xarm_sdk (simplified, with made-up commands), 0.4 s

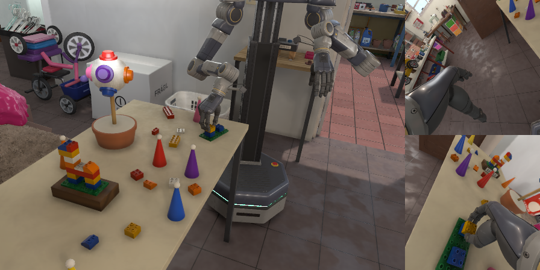R 497 -266 799, 1 0 -100, 77 -64 1, 26, tips 15 23 124, 24 64 126, 6 65 125, -10 43 56, -22 41 51. L 431 148 975, -1 0 -100, -100 0 1, 96, tips 15 12 123, 21 -106 124, 4 -106 125, -13 -107 122, -28 -104 102. Base. Camera 1682 -276 1422, -87 -1 -49, -5 100 5
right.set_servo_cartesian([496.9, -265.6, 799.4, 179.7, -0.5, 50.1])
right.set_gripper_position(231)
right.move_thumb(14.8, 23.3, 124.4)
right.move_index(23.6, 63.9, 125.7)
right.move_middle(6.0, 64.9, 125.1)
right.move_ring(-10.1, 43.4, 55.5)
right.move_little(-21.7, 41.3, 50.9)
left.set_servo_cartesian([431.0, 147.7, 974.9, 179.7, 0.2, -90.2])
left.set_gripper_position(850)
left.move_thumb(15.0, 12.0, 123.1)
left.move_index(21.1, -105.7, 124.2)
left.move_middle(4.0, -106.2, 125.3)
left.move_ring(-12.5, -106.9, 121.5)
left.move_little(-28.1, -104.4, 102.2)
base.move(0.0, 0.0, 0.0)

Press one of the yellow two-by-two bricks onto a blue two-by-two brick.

right.set_servo_cartesian([495.2, -265.9, 789.0, 179.7, -0.5, 50.2])
right.set_gripper_position(99)
right.move_thumb(16.8, 46.6, 117.6)
right.move_index(21.8, 50.9, 121.7)
right.move_middle(5.6, 55.9, 121.6)
right.move_ring(-10.3, 43.7, 55.2)
right.move_little(-21.3, 41.3, 50.9)
left.set_servo_cartesian([430.9, 148.1, 974.8, 179.6, 0.1, -90.2])
base.move(0.0, -0.1, 0.0)
